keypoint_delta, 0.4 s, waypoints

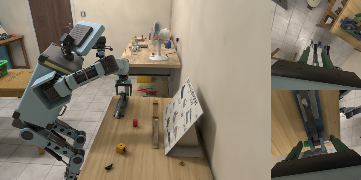R -94 675 1354, 0 100 1, -100 0 9, 92. L -276 522 1563, 3 98 -19, 17 -19 -97, 39. Base. Camera 732, 0 43 90, 100 1 0

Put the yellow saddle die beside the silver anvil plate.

R501445478461499495537499505 L500500500 B500500500
